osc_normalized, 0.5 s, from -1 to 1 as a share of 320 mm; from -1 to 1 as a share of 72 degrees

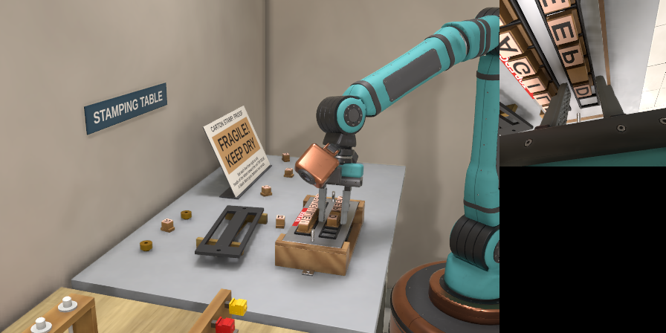R 549 345 78, 7 23 -97, -95 31 0, 37. Camera 714 1428 527, 1 -96 -29, -100 -1 -1

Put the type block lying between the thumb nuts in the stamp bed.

[0.008, -0.003, 0.048, -0.002, 0.002, -0.003, 0.33]
